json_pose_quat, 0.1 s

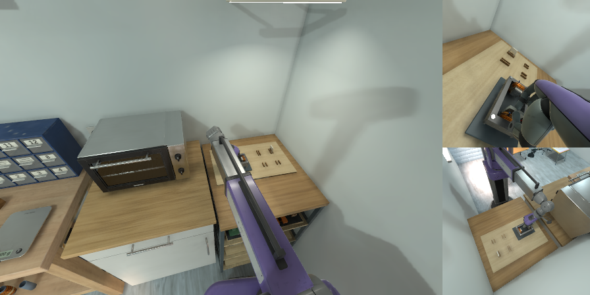R 733 44 80, 1 6 -100, -1 -100 -6, 0, tips 17 38 104, 20 55 103, 7 32 69, -8 28 64, -17 31 56. Base. Camera 40 164 787, 75 -6 -66, -8 -100 0
{"arm": {"position": [0.733, 0.044, 0.080], "rotation": [0.029, -1.000, 0.004, -0.004], "gripper": 0.000, "thumb": [0.017, 0.038, 0.104], "index": [0.020, 0.055, 0.103], "middle": [0.007, 0.032, 0.069], "ring": [-0.008, 0.028, 0.064], "little": [-0.017, 0.031, 0.056]}, "base": [0.000, 0.000, 0.000]}

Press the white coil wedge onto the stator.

{"arm": {"position": [0.733, 0.044, 0.093], "thumb": [0.018, 0.038, 0.104], "middle": [0.007, 0.032, 0.070], "ring": [-0.008, 0.029, 0.063], "little": [-0.016, 0.031, 0.058]}}
